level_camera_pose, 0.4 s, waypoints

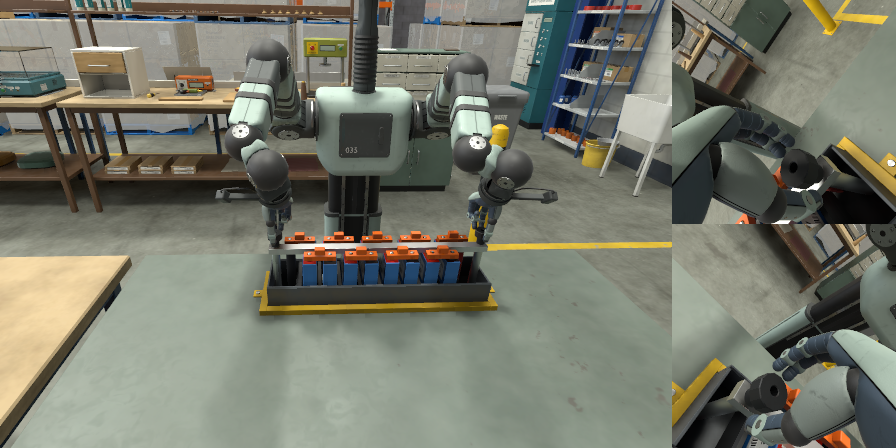R -123 407 717, -1 100 -1, 4 1 100, 45, tips 12 11 105, 20 67 106, 5 68 105, -8 34 55. L 330 408 742, 0 100 -1, -3 -1 -100, 44, tips 13 -11 104, 20 -68 106, 5 -67 105, -9 -33 55. Base. Camera 572, 1 47 88, 100 -2 0
R469602429499600499504501600045t500500500i500500500m500500500r500500500 L582602435500600499497499400044t500500500i500500500m500500500r500500500 B500500500

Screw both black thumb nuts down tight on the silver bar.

R469602429499600499505501600044 L583602435500600499496499400045t500501501m501500500
